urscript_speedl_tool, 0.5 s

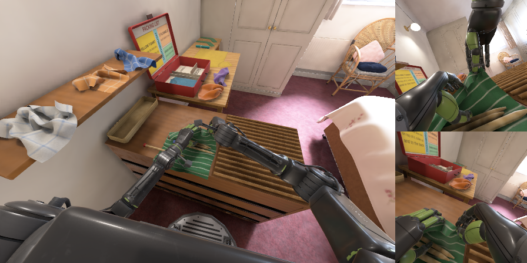R 61 509 430, -27 93 27, 30 -18 94, 0, tips 15 45 122, 22 56 125, 4 54 124, -13 52 122, -28 53 110. L -2 562 441, 53 63 57, -20 75 -63, 62, tips 15 -8 124, 21 -85 125, 4 -86 126, -12 -86 122, -28 -88 109. Base. Head 12 50. Camera 1314, 0 77 64, 100 0 0

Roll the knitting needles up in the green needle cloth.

speedl(in_tool([0.000, 0.000, 0.000, 0.00, 0.00, 0.00]), a=5) # right
rq_move(255) # right
set_thumb([0.000, 0.000, 0.000]) # right
set_index([0.000, 0.000, 0.000]) # right
set_middle([0.000, 0.000, 0.000]) # right
set_ring([0.000, 0.000, 0.000]) # right
set_little([0.000, 0.000, 0.000]) # right
speedl(in_tool([-0.010, -0.026, 0.037, 0.03, 0.00, 0.02]), a=5) # left
rq_move(88) # left
set_thumb([0.000, 0.000, 0.000]) # left
set_index([0.000, 0.000, 0.000]) # left
set_middle([0.000, 0.000, 0.000]) # left
set_ring([0.000, 0.000, 0.000]) # left
set_little([0.000, 0.000, 0.000]) # left
set_base([0.000, 0.000, 0.000])
set_head([0.00, 0.00])
